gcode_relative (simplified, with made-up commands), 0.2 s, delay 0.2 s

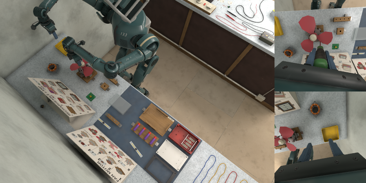R 472 -323 295, 1 0 -100, 18 -98 0, 56. L 450 -41 259, 0 1 -100, 10 100 1, 29. Base. Camera 599 780 1422, -25 -31 -92, -77 64 0

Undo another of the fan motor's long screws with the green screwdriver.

T2 G91 G1 X0.0 Y0.2 Z-5.6 A0.1 B-0.2 C-7.6 S1.0
